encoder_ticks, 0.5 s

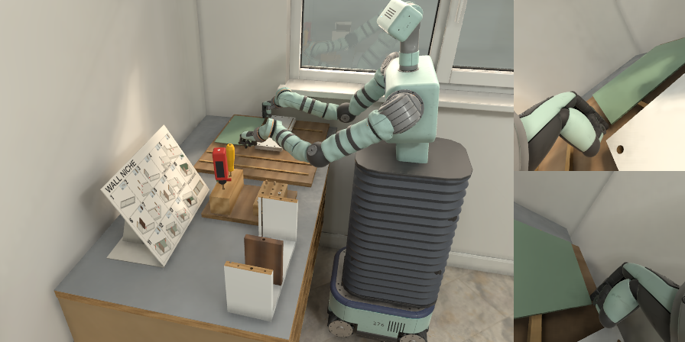R joints 39 14 7 74 0 -79 75, 647 -368 29, 26 -8 -96, 66 -72 23, 0, tips 18 37 67, 15 39 104, 5 37 63. L joints 57 8 -42 60 21 -52 71, 652 -49 29, 25 -27 -93, -96 9 -28, 0, tips 18 -37 67, 15 -39 104, 5 -37 63. Torso joints 243. Base. Camera 184 1519 912, 22 -82 -52, -97 -25 -2
2488,2211,2126,2895,2053,1153,2902,0,18,37,67,15,39,104,5,37,63,2702,2135,1570,2728,2282,1457,2852,0,18,-37,67,15,-39,104,5,-37,63,243,0,0,2048

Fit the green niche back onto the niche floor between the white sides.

2489,2206,2125,2897,2049,1149,2905,0,18,37,67,15,41,104,5,37,63,2704,2130,1570,2724,2279,1456,2854,0,18,-37,67,15,-40,105,5,-36,64,243,0,0,2048
